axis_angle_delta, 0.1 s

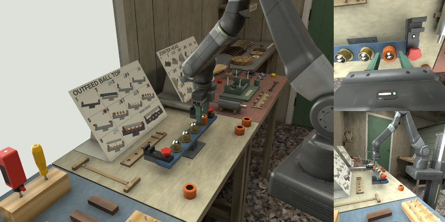R 540 -30 95, 0 0 -100, 24 -97 0, 53. Base. Camera -100 785 633, 65 -62 -44, -71 -70 -4

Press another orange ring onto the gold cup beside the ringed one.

position: -0.2 -0.3 2.7
base: 0.0 0.0 0.0
